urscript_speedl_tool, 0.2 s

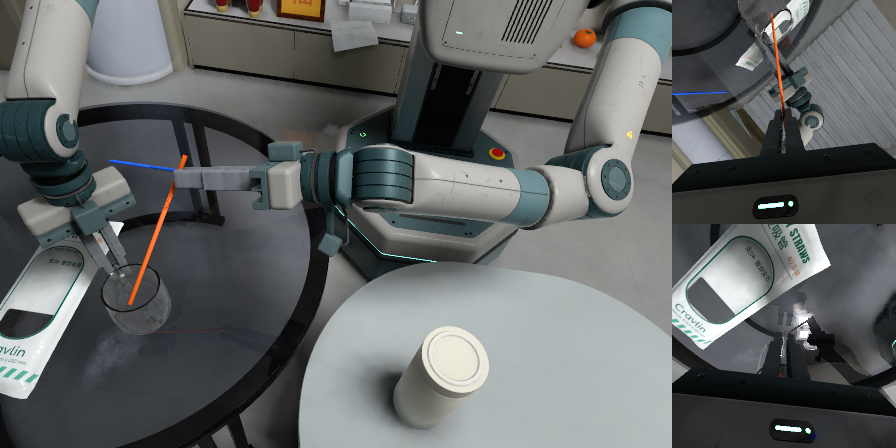R -294 623 371, 11 99 -13, 75 0 67, 10. L -158 432 404, -96 25 16, -27 -52 -81, 6. Camera 675, 7 78 62, 100 -9 0

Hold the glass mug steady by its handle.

speedl(in_tool([-0.003, -0.001, -0.002, 0.00, 0.00, 0.00]), a=5) # right
rq_move(238) # right
speedl(in_tool([0.099, -0.084, 0.023, -0.15, -0.12, 0.24]), a=5) # left
rq_move(240) # left
